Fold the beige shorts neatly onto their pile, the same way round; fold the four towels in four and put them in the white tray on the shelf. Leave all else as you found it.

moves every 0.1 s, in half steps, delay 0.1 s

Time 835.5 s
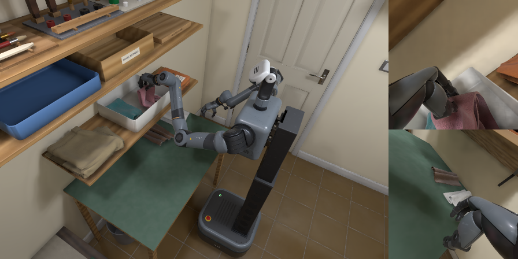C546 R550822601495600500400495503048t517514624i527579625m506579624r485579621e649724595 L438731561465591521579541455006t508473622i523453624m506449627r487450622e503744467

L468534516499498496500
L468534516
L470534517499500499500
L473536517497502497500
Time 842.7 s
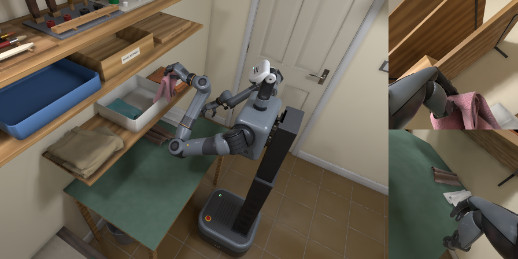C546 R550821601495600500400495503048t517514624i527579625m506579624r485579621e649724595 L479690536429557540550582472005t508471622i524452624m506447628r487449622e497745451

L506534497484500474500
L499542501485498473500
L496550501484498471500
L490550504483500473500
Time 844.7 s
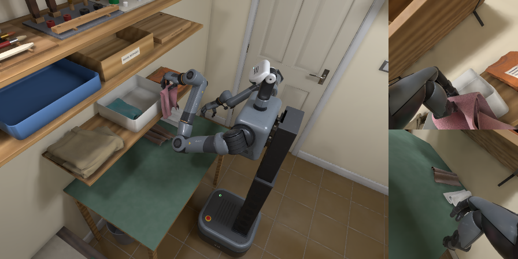C546 R550822601495600500400495503048t517514624i527579625m506579624r485579621e649724595 L475712538463591521579542455005t508473623i523454624m506449626r487451622e501747459

hold
hold
hold
hold
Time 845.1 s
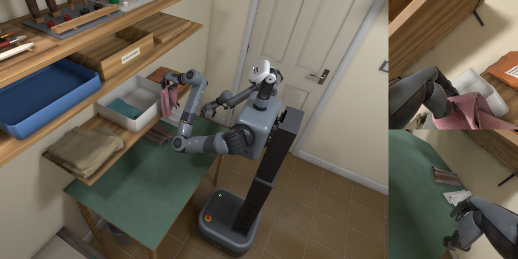C546 R550822601495600500400495503048t517514624i527579625m506579624r485579621e649724595 L475712538463591521579542455005t508473623i523454624m506449626r487451622e501747459

hold
hold
hold
hold
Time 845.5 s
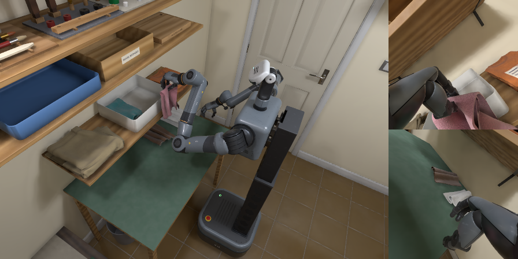C546 R550822601495600500400495503048t517514624i527579625m506579624r485579621e649724595 L475712538463591521579542455005t508473623i523454624m506449626r487451622e501747459

hold
hold
hold
hold
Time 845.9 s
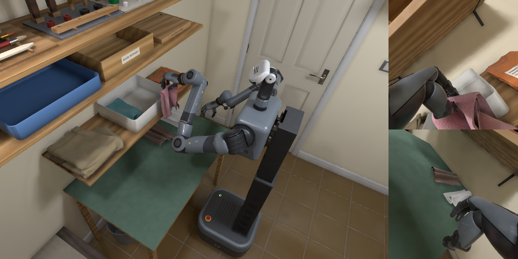C546 R550822601495600500400495503048t517514624i527579625m506579624r485579621e649724595 L475712538463591521579542455005t508473623i523454624m506449626r487451622e501747459

hold
hold
hold
hold
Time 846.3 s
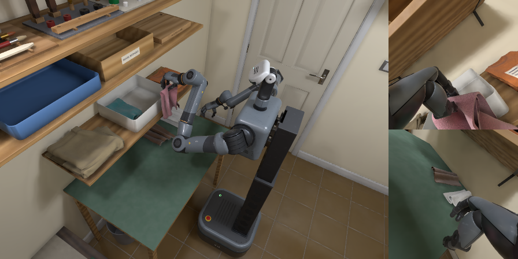C546 R550822601495600500400495503048t517514624i527579625m506579624r485579621e649724595 L475712538463591521579542455005t508473623i523454624m506449626r487451622e501747459

hold
hold
hold
hold
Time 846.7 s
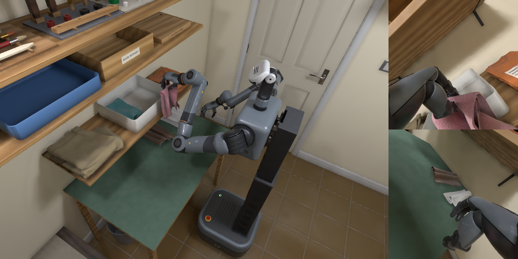C546 R550822601495600500400495503048t517514624i527579625m506579624r485579621e649724595 L475712538463591521579542455005t508473623i523454624m506449626r487451622e501747459

L486502508497500497500
L471504516
L465508519499498496500
L465510519499498496500
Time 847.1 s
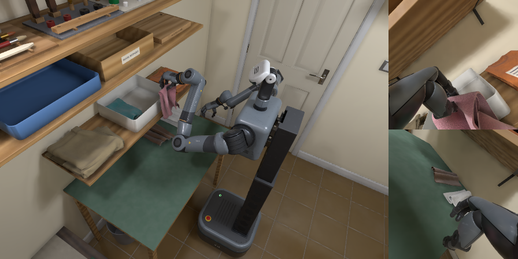C546 R550822601495600500400495503048t517514624i527579625m506579624r485579621e649724595 L472712540465591520579541454005t508473623i523454624m506449626r487451621e501746460

L467512517497500497500
L470512517497500497500
L471514516499500496500
L471516516
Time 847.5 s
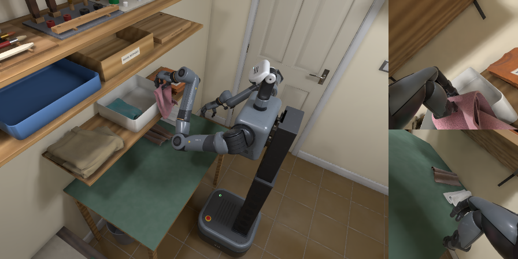C546 R550822601495600500400495503048t517514624i527579625m506579624r485579621e649724595 L465715544467593518581537454005t508473623i523454623m506449626r487451621e501744461

L471520516499500499500
L471524516497500497500
L474524516
L475524515500500497500
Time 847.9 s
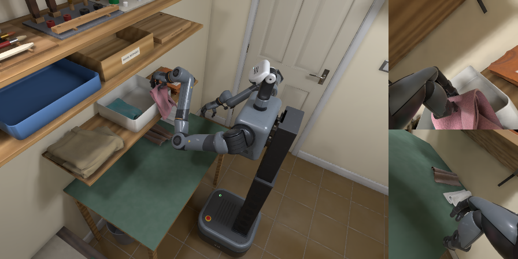C546 R550822601495600500400495503048t517514624i527579625m506579624r485579621e649724595 L458720547469594517581535454005t508473623i523454623m506449626r487451621e501744462

L476526512500500497500
L476526512499500499500
L476528512497500497500
L477528513
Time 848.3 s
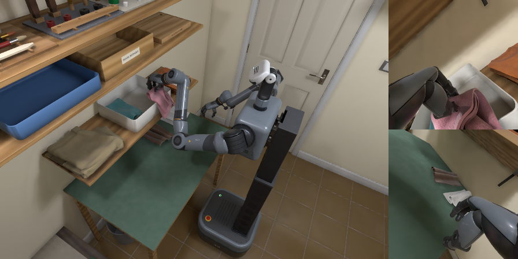C546 R550822601495600500400495503048t517514624i527579625m506579624r485579621e649724595 L453725550471594516582533453005t508473623i523454623m506449626r487451621e501744462

L477528513500500497500
L477528513499498496500
L476528512
L477528513499500499500
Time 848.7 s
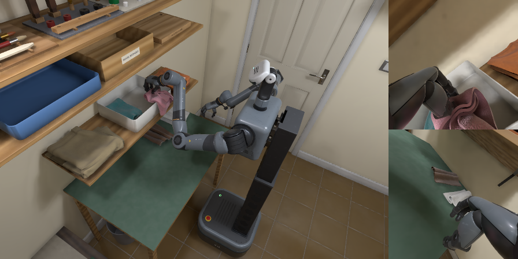C546 R550822601495600500400495503048t517514624i527579625m506579624r485579621e649724595 L448731553473595515583531453005t508473623i523454623m506449626r487451621e501744463

L477528513
L478524512499500499500
L486514508
hold
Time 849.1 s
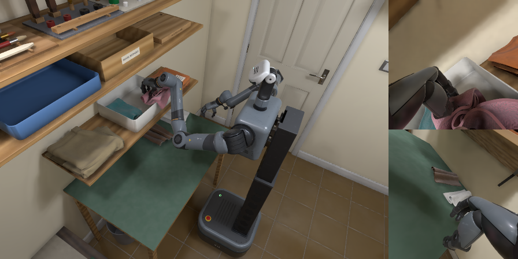C546 R550822601495600500400495503048t517514624i527579625m506579624r485579621e649724595 L443737556475596514583529453005t508473623i523454623m506449626r487451621e502744464

hold
hold
hold
hold
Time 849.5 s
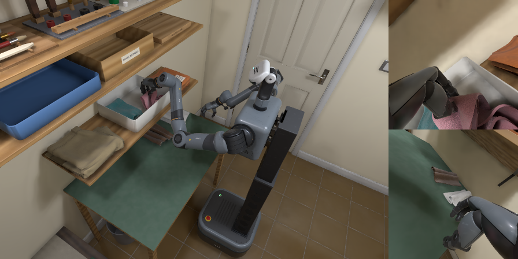C546 R550822601495600500400495503048t517514624i527579625m506579624r485579621e649724595 L443738556474596514583529453005t508473623i523454623m506449626r487451621e502744464

hold
hold
hold
L489510505
L476520512
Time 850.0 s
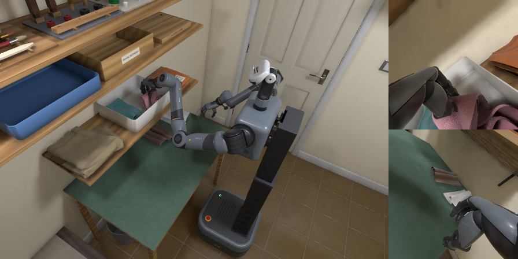C546 R550822601495600500400495503048t517514624i527579625m506579624r485579621e649724595 L443738556474596514583529453005t508473623i523454623m506449626r487451621e502744464

L470524517e497488503
L470520517
L468518516503502500500
L473518517
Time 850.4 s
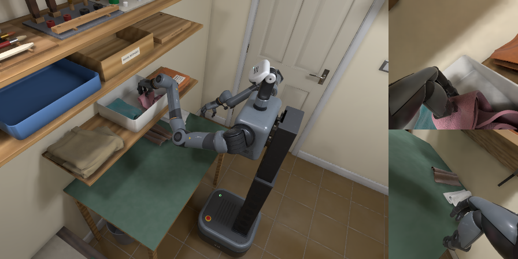C546 R550822601495600500400495503048t517514624i527579625m506579624r485579621e649724595 L437742559475596514584529453005t508473623i523454623m506449626r487451621e501742466

L470518517501500501500
L470516517
L468514519
L468514519501500501500
